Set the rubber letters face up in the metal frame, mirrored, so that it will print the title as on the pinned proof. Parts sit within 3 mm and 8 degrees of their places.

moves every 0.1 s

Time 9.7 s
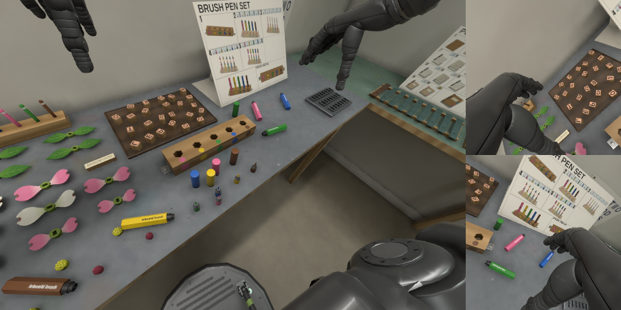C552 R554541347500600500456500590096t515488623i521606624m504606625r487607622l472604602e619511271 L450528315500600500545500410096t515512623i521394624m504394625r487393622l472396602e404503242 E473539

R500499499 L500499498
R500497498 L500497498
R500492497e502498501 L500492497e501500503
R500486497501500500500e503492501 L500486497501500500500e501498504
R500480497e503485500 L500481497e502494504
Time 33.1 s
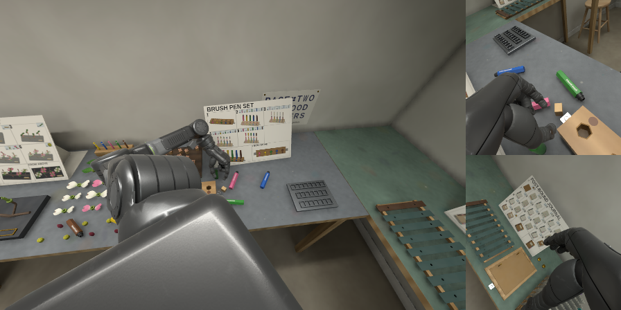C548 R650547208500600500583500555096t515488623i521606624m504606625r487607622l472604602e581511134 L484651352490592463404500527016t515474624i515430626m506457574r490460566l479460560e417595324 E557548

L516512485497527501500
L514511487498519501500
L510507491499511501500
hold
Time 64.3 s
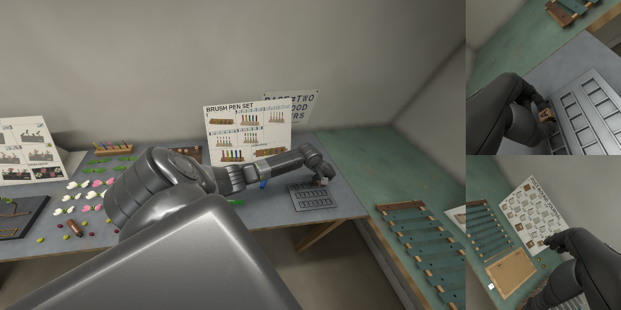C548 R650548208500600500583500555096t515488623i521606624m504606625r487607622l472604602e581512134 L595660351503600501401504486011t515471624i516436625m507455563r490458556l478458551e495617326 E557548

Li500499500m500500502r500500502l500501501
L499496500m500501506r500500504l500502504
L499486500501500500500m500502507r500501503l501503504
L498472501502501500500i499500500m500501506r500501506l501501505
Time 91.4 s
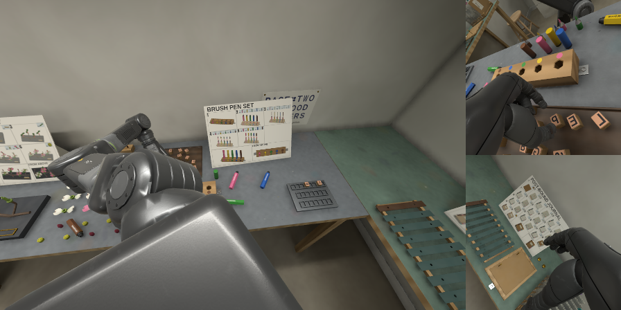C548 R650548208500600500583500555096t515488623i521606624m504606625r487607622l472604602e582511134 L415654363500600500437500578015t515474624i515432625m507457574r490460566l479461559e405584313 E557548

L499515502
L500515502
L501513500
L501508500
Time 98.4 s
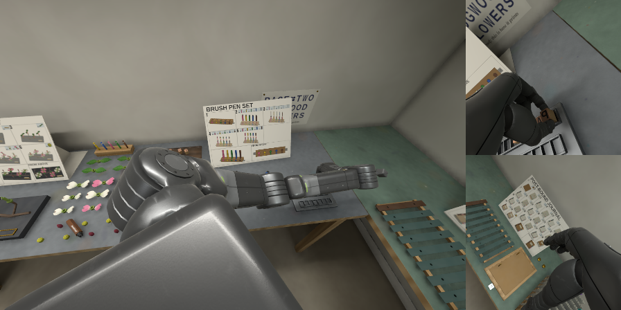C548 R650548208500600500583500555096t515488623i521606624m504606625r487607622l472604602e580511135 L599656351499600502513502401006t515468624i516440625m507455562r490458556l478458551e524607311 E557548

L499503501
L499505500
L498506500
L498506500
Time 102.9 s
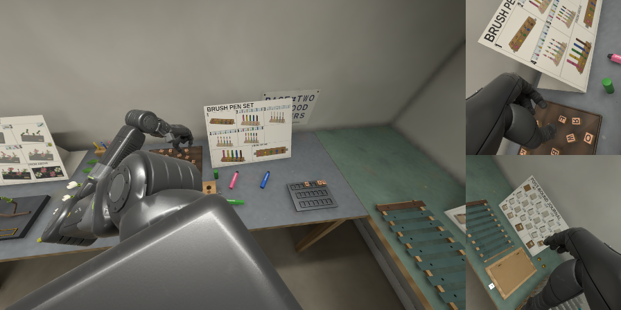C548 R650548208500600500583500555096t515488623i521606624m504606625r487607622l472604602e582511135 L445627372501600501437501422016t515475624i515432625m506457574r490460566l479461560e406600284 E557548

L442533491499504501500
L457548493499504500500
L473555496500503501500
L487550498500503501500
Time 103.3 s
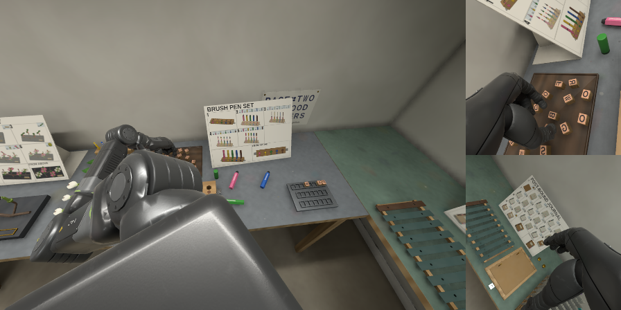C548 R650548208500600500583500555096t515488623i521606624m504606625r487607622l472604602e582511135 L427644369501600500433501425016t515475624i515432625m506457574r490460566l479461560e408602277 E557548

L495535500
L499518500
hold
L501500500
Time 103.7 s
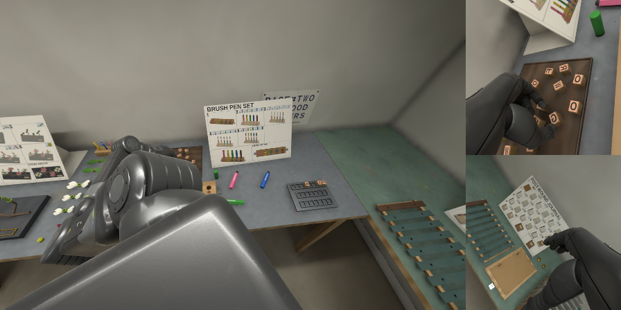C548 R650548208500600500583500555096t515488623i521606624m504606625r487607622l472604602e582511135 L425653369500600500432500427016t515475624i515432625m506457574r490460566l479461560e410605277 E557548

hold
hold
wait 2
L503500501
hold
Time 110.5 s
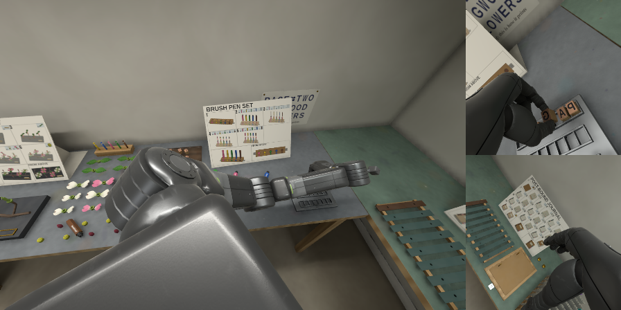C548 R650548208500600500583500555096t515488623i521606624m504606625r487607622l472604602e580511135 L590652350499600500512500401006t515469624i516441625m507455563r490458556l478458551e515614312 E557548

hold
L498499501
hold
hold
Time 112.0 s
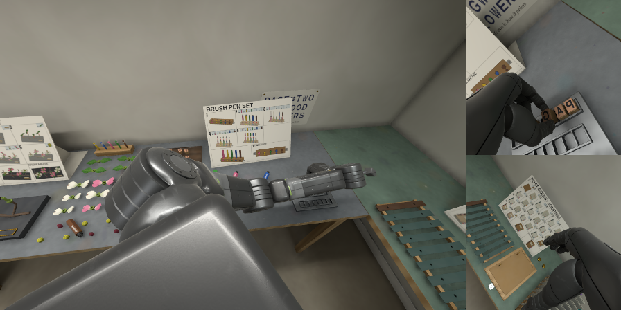C548 R650548208500600500583500555096t515488623i521606624m504606625r487607622l472604602e580511135 L589656350499600500514500401006t515469624i516441625m507455563r490458556l478458551e515615311 E557548

L500501501
L500503500
L499505500
L498506500
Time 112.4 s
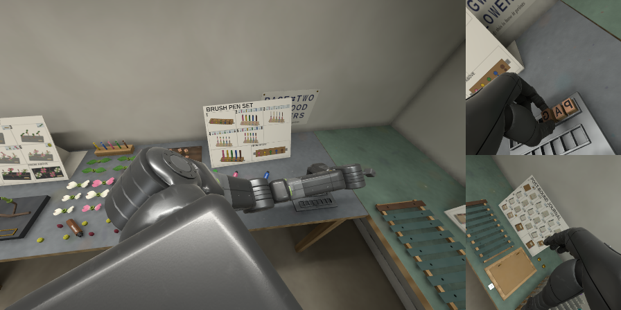C548 R650548208500600500583500555096t515488623i521606624m504606625r487607622l472604602e580511135 L590657350499600500514500401006t515469624i516441625m507455563r490458556l478458551e515615311 E557548

L498506500
L499504500
hold
hold
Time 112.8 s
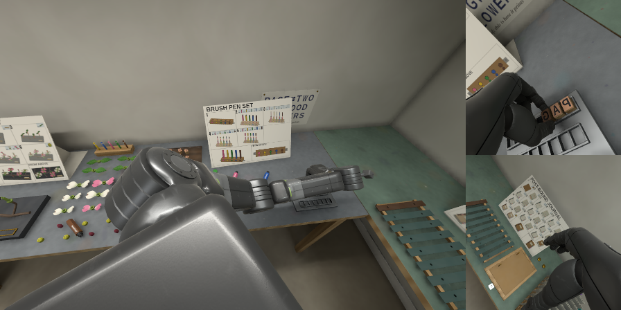C548 R650548208500600500583500555096t515488623i521606624m504606625r487607622l472604602e580511135 L589659351499600500514500401006t515469624i516441625m507455563r490458556l478458551e515615311 E557548

hold
Lt503477491i504522491
L499500500500499500500t501493498i501507498
Lt500501500i500499500
Lt500501500
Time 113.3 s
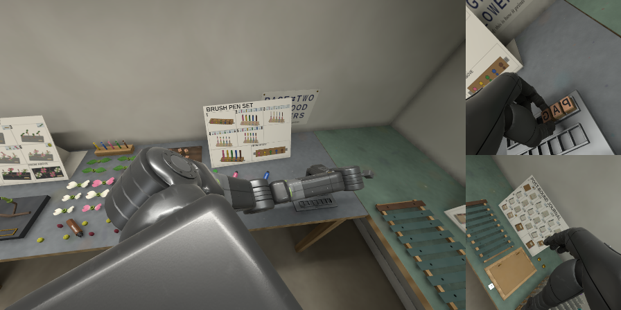C548 R650548208500600500583500555096t515488623i521606624m504606625r487607622l472604602e580511135 L589659350499600500515500401009t515471624i516439625m507455563r490458556l478458551e515615311 E557548

L499500501t500501500i500498500
L499499501500499500500t500502500
Lt500504500i499495500m500500502r500501502l500501501
L499496500i499494500r500501504l500502504
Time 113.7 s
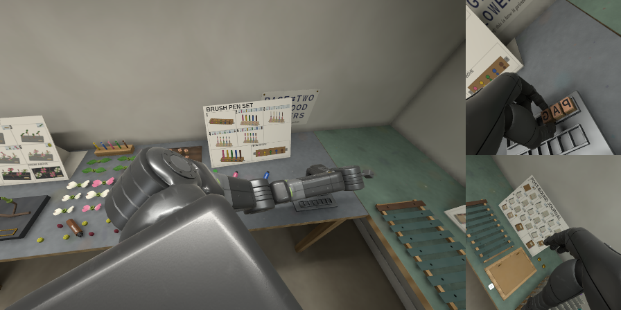C548 R650548208500600500583500555096t515488623i521606624m504606625r487607622l472604602e580511135 L589659351499600500516500401014t515474624i515435625m507455564r490458557l478459551e515615310 E557548

L498487500t500501500i499496500m500501507l501502506
L495475501500501499500m500501504r500501506
L482463504
L464459506500500499500m500501504r500501505l500500502
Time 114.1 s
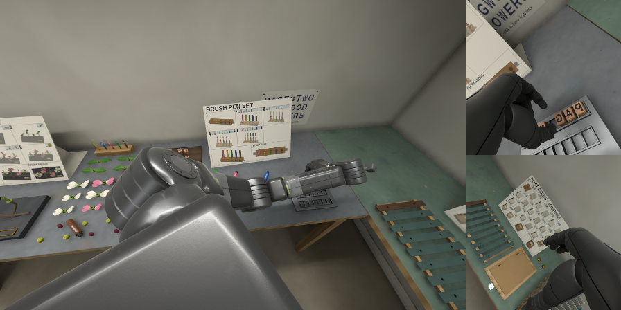C548 R650548208500600500583500555096t515488623i521606624m504606625r487607622l472604602e580511135 L585649351500600500515500401015t515474624i515432625m507457569r490460563l479461557e513615312 E557548

L445467510500498499500r500500502
L432479512500497499500r500500502l500500502e448517516
L425491513500497500500m499499502e440517515
L424497513500496500500e436514511
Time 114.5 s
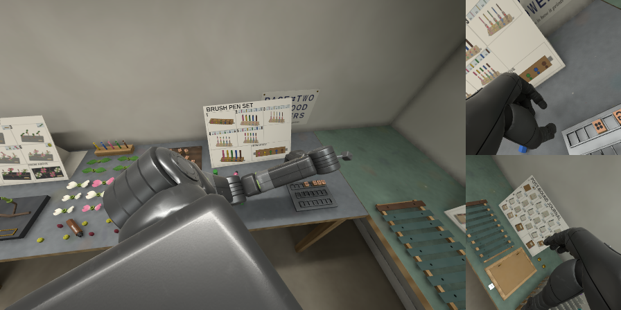C548 R650548208500600500583500555096t515488623i521606624m504606625r487607622l472604602e581511134 L561641355502600501518500402015t515474624i515432625m506457573r490460566l479461559e495621318 E557548

L424500512499496499500
L425500513500496499500m500499501
L425500513500496499500
L425500513500495499500
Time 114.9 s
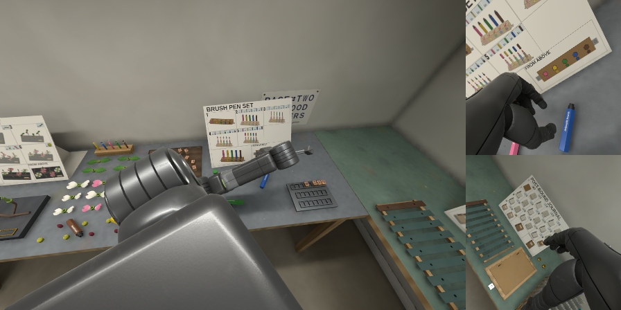C548 R650548208500600500583500555096t515488623i521606624m504606625r487607622l472604602e581512134 L532641360504600501523500403015t515474624i515432625m506456574r490460566l479461559e469625318 E557548

L425500514500494499500
L426500515501494499500e432489489
L427500517501494499500
L427500518501494498500
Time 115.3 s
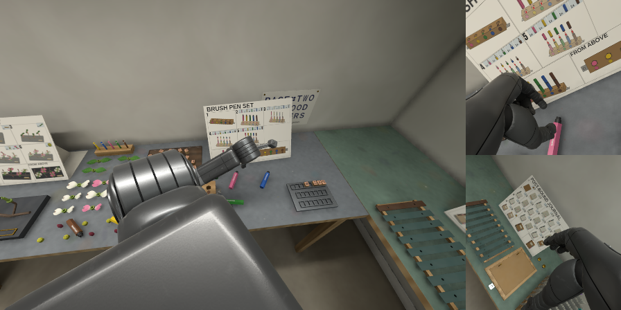C548 R650548208500600500583500555096t515488623i521606624m504606625r487607622l472604602e581512134 L504641366506600502531500405015t515474624i515432625m506456574r490460566l479461559e443622314 E557548

L429500520500494498500
L428500522501493498500
L429500525501492498500e459482471
L430500527502492498500e466483473
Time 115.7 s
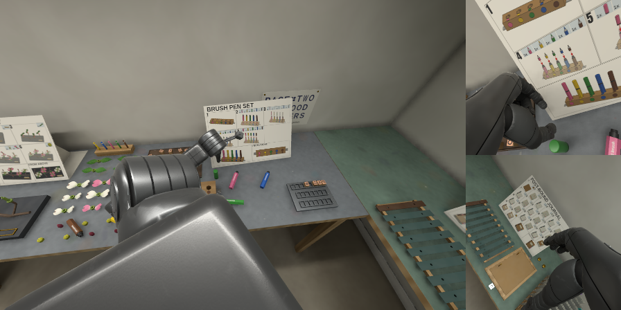C548 R650548208500600500583500555096t515488623i521606624m504606625r487607622l472604602e581512134 L476641374510599504540499408015t515474624i515432625m506456574r490460566l479461559e424615303 E557548

L433499532502492498500e475485481
L436500535502492498500e483489488
L438502541502491498500e489491497
L440505544502491497500e494493505
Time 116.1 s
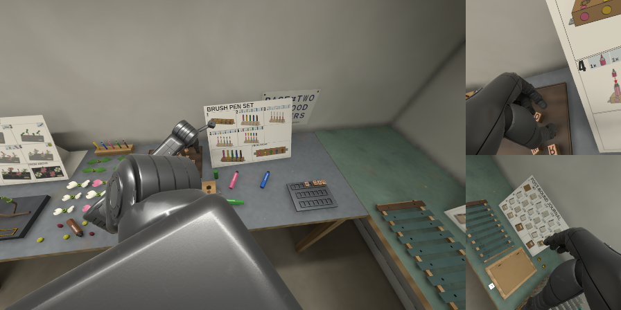C548 R650548208500600500583500555096t515488623i521606624m504606625r487607622l472604602e581511135 L452641388513599507549500413015t515474624i515432625m506456574r490460566l479461559e416610297 E557548

L446514543502491497500e499496508
L453523537502491498500e503499509
L469528525502493499500
L484527513502494499500
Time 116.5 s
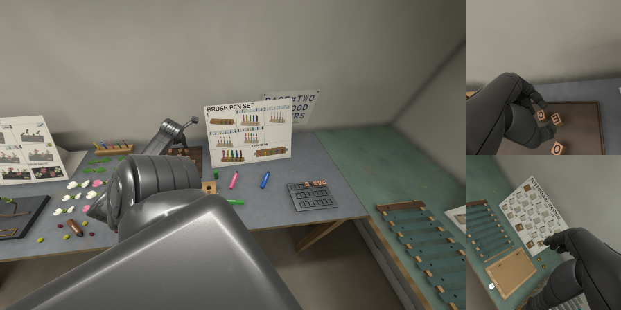C548 R650548208500600500583500555096t515488623i521606624m504606625r487607622l472604602e582511134 L435650401515598510558500418015t515474624i515432625m506456574r490460566l479461559e417609300 E557548

L496518504
hold
hold
L502500500
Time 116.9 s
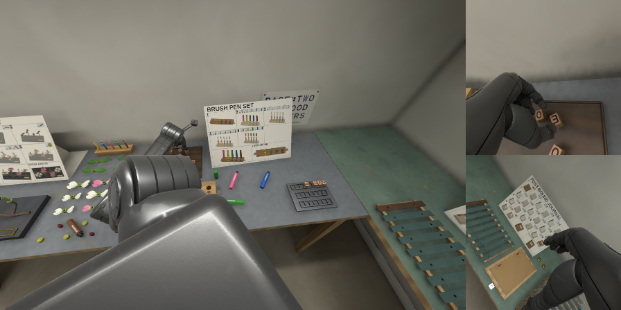C548 R650548208500600500583500555096t515488623i521606624m504606625r487607622l472604602e581511134 L434653401515598512559500420015t515474624i515432625m506456574r490460566l479461559e418611300 E557548

hold
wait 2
L503500500
hold
L503499500
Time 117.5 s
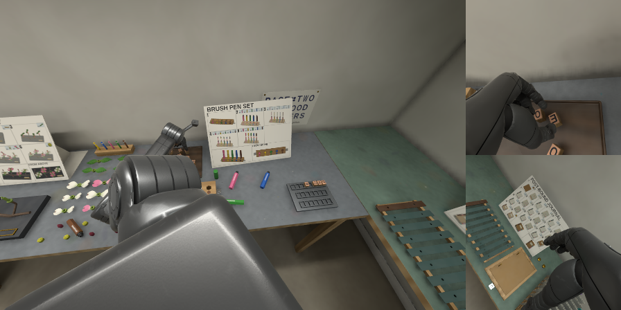C548 R650548208500600500583500555096t515488623i521606624m504606625r487607622l472604602e582512134 L435654401515598512559500420015t515474624i515432625m506456574r490460566l479461559e419611300 E557548

hold
L501499501
hold
L501502501
L502507502500499500500
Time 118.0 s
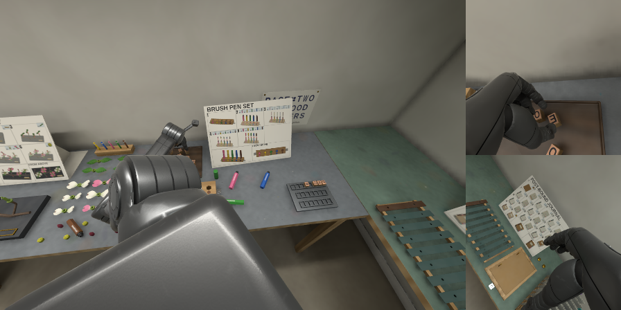C548 R650548208500600500583500555096t515488623i521606624m504606625r487607622l472604602e582511134 L435654401515598512559500420015t515474624i515432625m506456574r490460566l479461559e419611300 E557548

L503512502
L502515502
L501515501
L501512500
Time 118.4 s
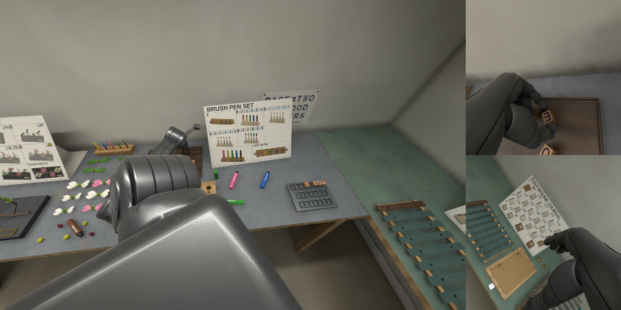C548 R650548208500600500583500555096t515488623i521606624m504606625r487607622l472604602e581512134 L436660402515598511560500420015t515474624i515432625m506456574r490460566l479461559e421613301 E557548

L501507500
L501503500
hold
hold
hold
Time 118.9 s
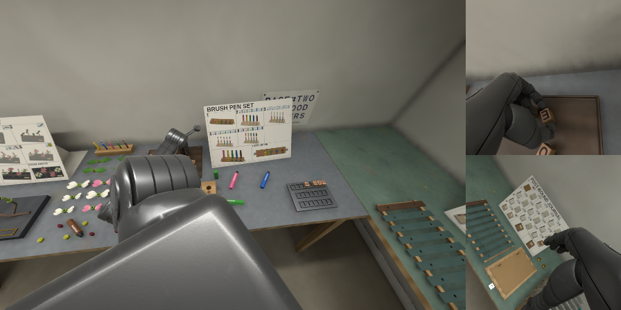C548 R650548208500600500583500555096t515488623i521606624m504606625r487607622l472604602e581512134 L436661402515598512560500420015t515474624i515432625m506456574r490460566l479461559e421614300 E557548

Lt500497500i500504500
Lt500496500i500505500
Li501505500
L500499500500501500500t500497500i501505500
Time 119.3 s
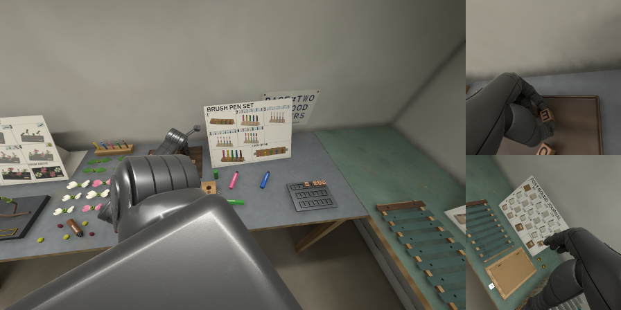C548 R650548208500600500583500555096t515488623i521606624m504606625r487607622l472604602e581512134 L436661402515598512560500420009t515471624i515437626m506456574r490460566l479461559e421614300 E557548

Lt500497500i501505500
L501498501t500501500i500502499
L501488501t501488497i502512496m500500499r500500499l500500499
L503475499t503475491i504523490m500500497r500500497l500500497
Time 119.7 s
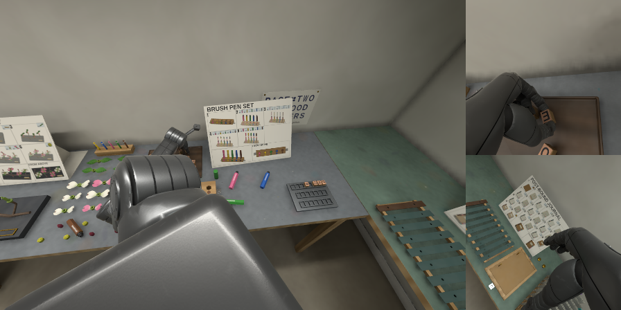C548 R650548208500600500583500555096t515488623i521606624m504606625r487607622l472604602e582512134 L436659402516598512560500420007t515470624i516440625m506456573r490460565l478461558e421613300 E557548

L509460491500503500500t504467486i506530485l501500497e487490498
L520453480499506500500i504530485m500500497r500500497e484488493
L533460465499509501500i503531485m500500497r500500497l501499498e487493484
L544474454500510501500m500500497r500500497l500499498e494500477
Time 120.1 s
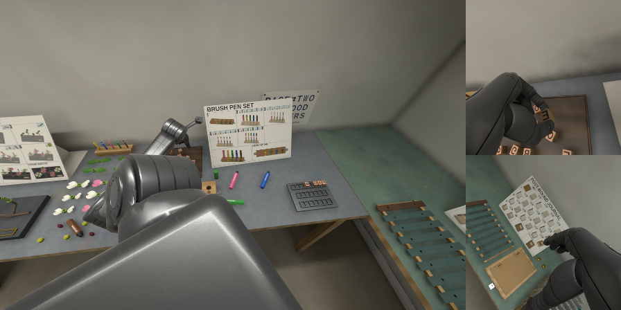C548 R650547208500600500583500555096t515488623i521606624m504606625r487607622l472604602e582511134 L444643393516598510553500415005t515468624i516440625m506456569r490460561l479460555e416610298 E557548

L552489448500510500500m500500497r500500497l500500498e499506474
L556495449499509500500m500500497r500500497l500500498e503508477
L560499454499509500500e509510487
L563500460499509500500i505531484m500500497r500499498l500499498e514513497
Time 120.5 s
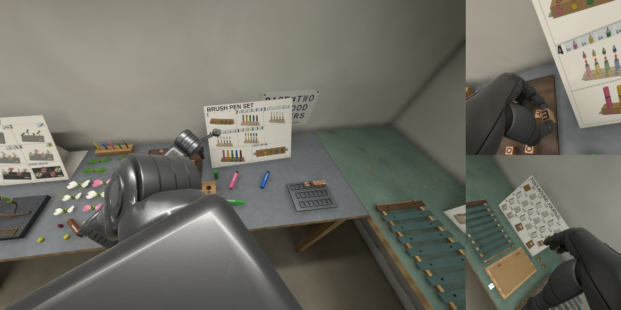C548 R650548208500600500583500555096t515488623i521606624m504606625r487607622l472604602e581511135 L465641374516598509542501409005t515468624i517440625m506456566r491460558l479460553e417612289 E557548

L568501466499509499500e520517508
L570500472499508499500e527519518
L572499477499508500500m500499498r499499499l500499499e535520525
L573500480499507500500e542520528
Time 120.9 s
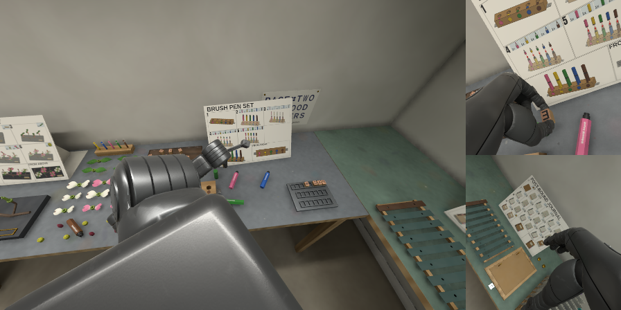C548 R650547208500600500583500555096t515488623i521606624m504606625r487607622l472604602e581511135 L492641363517598506532500405006t515468624i516440625m506455563r490459557l478458551e427619295 E557548

L573500484500507500500
L573500486500506500500t505470486r500499499
L573500488499506500500
L574500489499506499500
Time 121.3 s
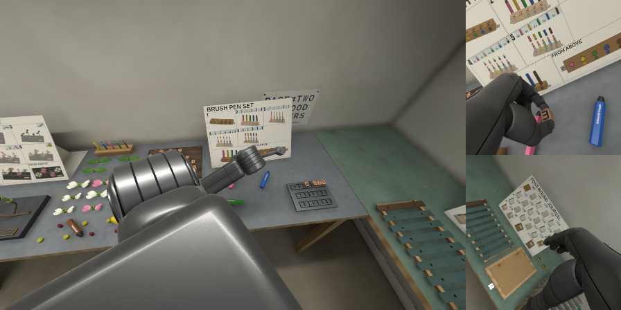C548 R650548208500600500583500555096t515488623i521606624m504606625r487607622l472604602e581511134 L517641358517598505526501403006t515468623i516439625m506455563r490458556l478458551e448627305 E557548

L574500491499506499500
L574499491500505500500e564504513
L573499492500505500500
L573500492500504500500
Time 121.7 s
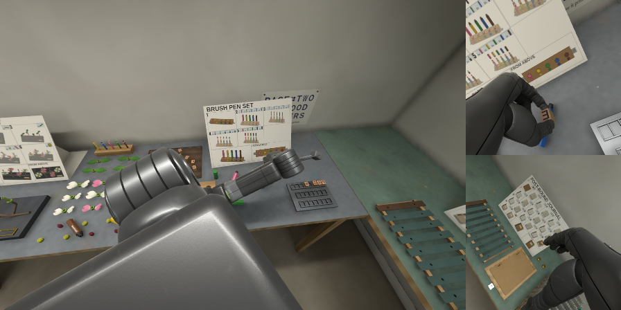C548 R650548208500600500583500555096t515488623i521606624m504606625r487607622l472604602e581511134 L549641354517598504518500402006t515468623i516439625m506455563r490458556l478458551e473629310 E557548

L573501492500504499500
L572503492500504499500
L567511493500503499500
L560519493500502499500
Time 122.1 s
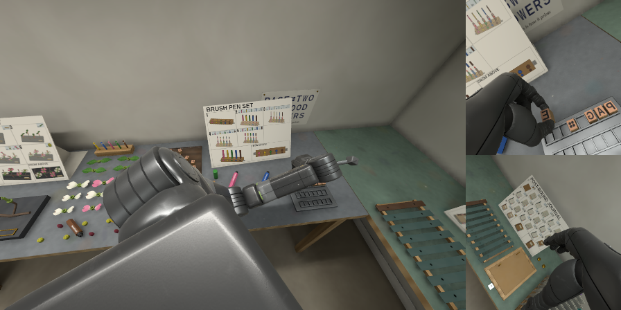C548 R650548208500600500583500555096t515488623i521606624m504606625r487607622l472604602e580511135 L576644351517598503514500401006t515468623i516439625m506455563r490458556l478458551e496625309 E557548

L542525495500502499500t506470487r500499500e527491496
L522525497e510495502
L505518501e499499505
L499508501
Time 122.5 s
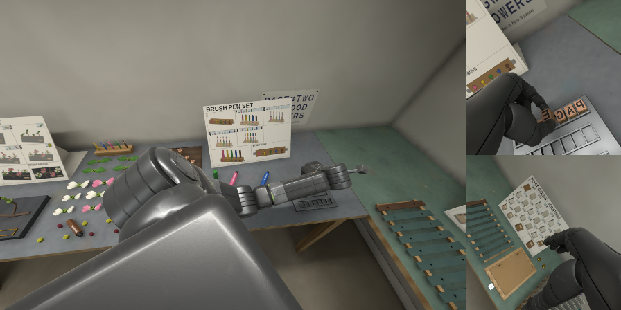C548 R650548208500600500583500555096t515488623i521606624m504606625r487607622l472604602e580511135 L585652350518598503512501401006t517468624i516440625m506455563r490457556l478458551e503622309 E557548

hold
hold
hold
hold
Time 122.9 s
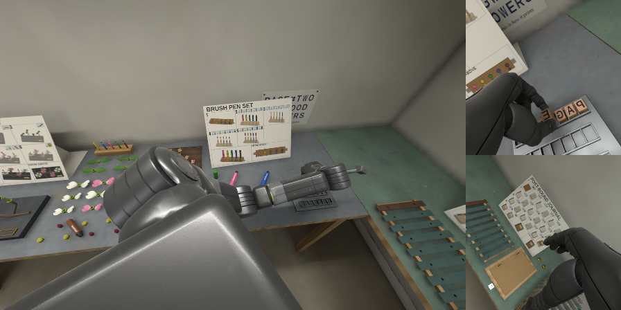C548 R650548208500600500583500555096t515488623i521606624m504606625r487607622l472604602e580511135 L585652350518598503512500401006t517468624i516440625m506455563r490457556l478458551e503622309 E557548

hold
L497499501
hold
hold
Lt502470487
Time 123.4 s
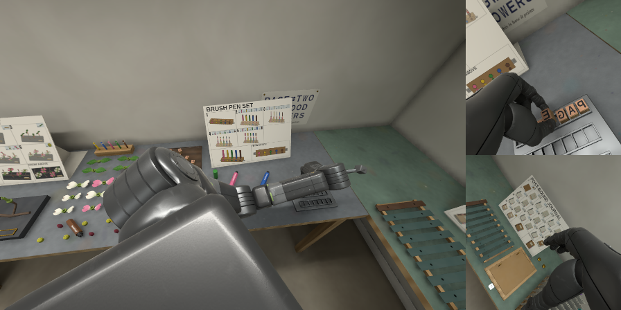C548 R650548208500600500583500555096t515488623i521606624m504606625r487607622l472604602e581511135 L585652350518598503512500401006t517468624i516440625m506455563r490457556l478458551e503623309 E557548

hold
hold
L499502500501502501500
L499504500502504501500e494499507
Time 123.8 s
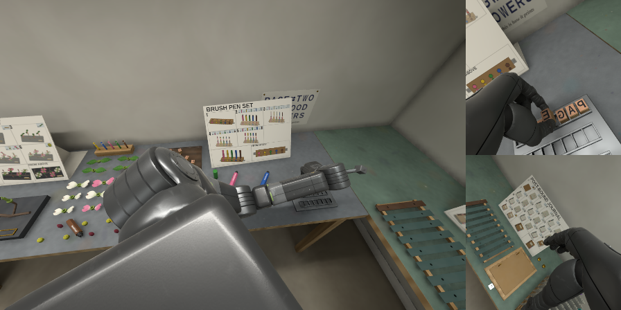C548 R650548208500600500583500555096t515488623i521606624m504606625r487607622l472604602e580511135 L585652350518598503512501401006t517468624i516440625m506455563r490457556l478458551e502623309 E557548

L498508500e493499509
L498509501501501500500e494499508
L499507500e498500504
hold
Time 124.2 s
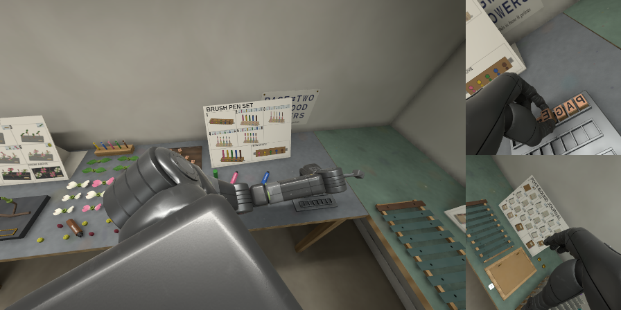C548 R650548208500600500583500555096t515488623i521606624m504606625r487607622l472604602e581511134 L584656350517598504509503400006t517468624i516440625m506455563r490457556l478458551e501622312 E557548

hold
hold
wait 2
L499501501
L499502501
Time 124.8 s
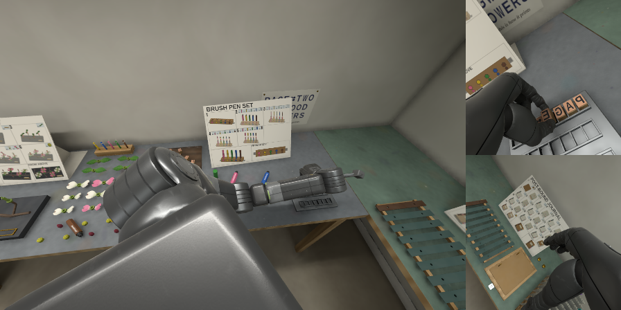C548 R650548208500600500583500555096t515488623i521606624m504606625r487607622l472604602e580511135 L585656350517598504509503400006t517468624i516440625m506455563r490457556l478458551e501622312 E557548

L499504500
L499505500
L499506500
L499506501
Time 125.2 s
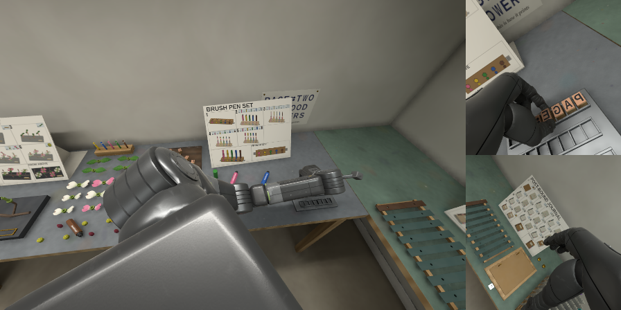C548 R650548208500600500583500555096t515488623i521606624m504606625r487607622l472604602e580511135 L585658350517598504509503400006t517468624i516440625m506455563r490457556l478458551e500622312 E557548

L499504500
hold
hold
Lt501472488i505530485
Lt500486496i502515495
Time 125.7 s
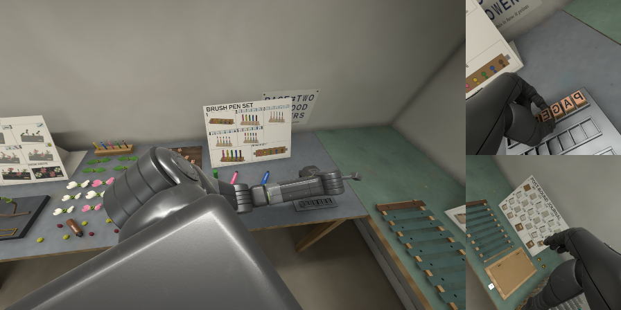C548 R650548208500600500583500555096t515488623i521606624m504606625r487607622l472604602e581511135 L585659350517598504509503400006t517468624i516440625m506455563r490457556l478458551e500623311 E557548

Lt501500500i499500500e498497506
L499500501500501500500t500501500i500499500
Lt500501500i500499500e497496509
L499500501t500502500i500499500
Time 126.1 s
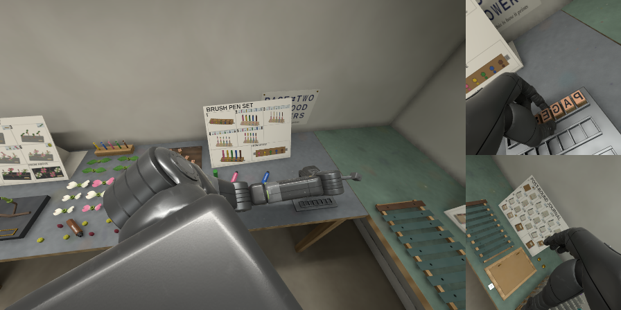C548 R650548208500600500583500555096t515488623i521606624m504606625r487607622l472604602e581511135 L585659350517598504508503400009t517470624i516437626m506455563r490457556l478458551e500622314 E557548

Lt500503500i500497500
L499498500500501500500t499504500i500495500m500500502r500500503l500501501
L499496500m500501507r500501504l501502505
L499487500500500500500m500500506r500504505l500502504
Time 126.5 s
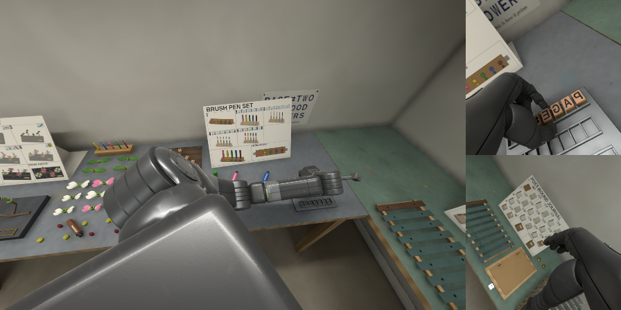C548 R650548208500600500583500555096t515488623i521606624m504606625r487607622l472604602e580511134 L584659350517598504507503400015t516474624i516434626m506455564r490457558l478459552e499622314 E557548

L498476501500498500500i499499500m500500505r500502505l500501506
L496458502r500500504l500501504
L490445504500500501500t499500501m500500502r500499503l501501504e504491515
L478439508m500500502r500500502l501500501e497493516
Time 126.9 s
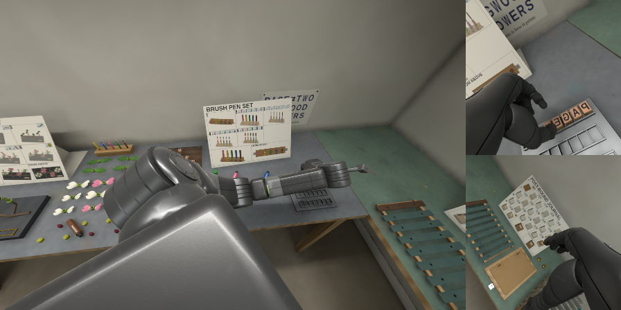C548 R650548208500600500583500555096t515488623i521606624m504606625r487607622l472604602e580511135 L584648350517598504509503400016t516475624i515432626m506456570r490459564l478461558e501620317 E557548

L464444513499501502500t499499500m500500502l500500501
L449458517499501502500m500500502r500500501
L438472521499502502500r500500501
L432487522499502502500m500500502
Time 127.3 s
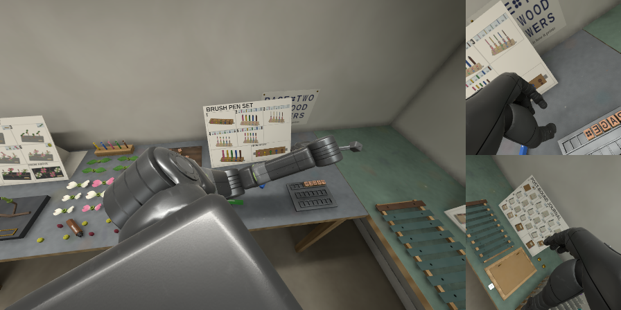C548 R650548208500600500583500555096t515488623i521606624m504606625r487607622l472604602e580511135 L566627356515599504507503400015t515474624i515432626m507456573r490459566l478461560e491619324 E557548

L430495523499501502500
L431499522500501502500m500501501e436499511
L431500522500501502500e431491512
L431500522500501502500e429486508
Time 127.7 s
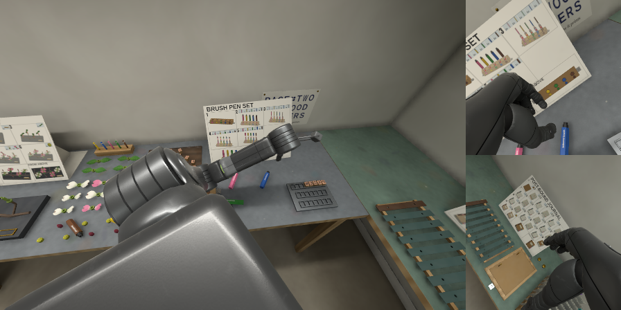C548 R650548208500600500583500555096t515488623i521606624m504606625r487607622l472604602e581511134 L539626364513599503505502400015t515474624i515432626m507457574r490460566l478461560e466619328 E557548

L431500521499501502500
L431500519499501502500
L430499517500501502500
L430499515500501502500
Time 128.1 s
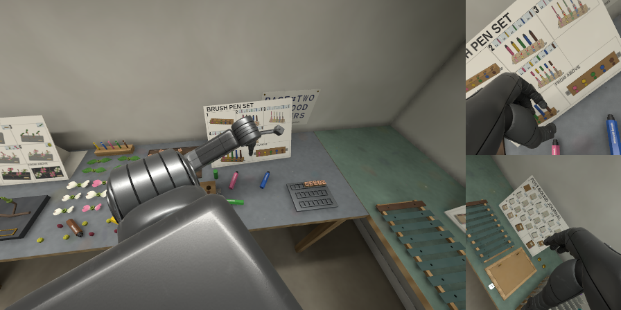C548 R650548208500600500583500555096t515488623i521606624m504606625r487607622l472604602e581511134 L513626371511599502503501400015t515474624i515432626m507457574r490460566l478461560e440613325 E557548

L430499513500501503500
L430500511500501503500
L429500510500501502500
L429500508500501502500e470497451
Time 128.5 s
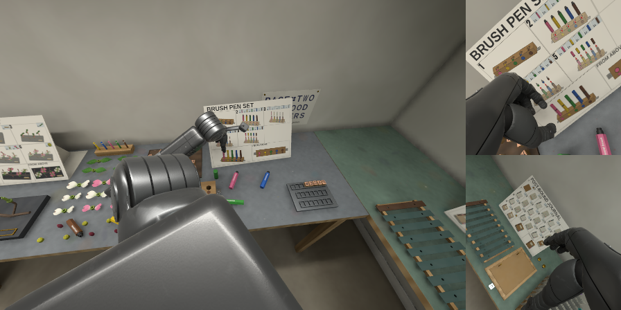C548 R650548208500600500583500555096t515488623i521606624m504606625r487607622l472604602e581512134 L486626375509600501501501400015t515474624i515432626m507457574r490460566l478461560e420609310 E557548

L428500506500501502500
L429500504500501502500
L430500502500501502500
L429499500500501502500
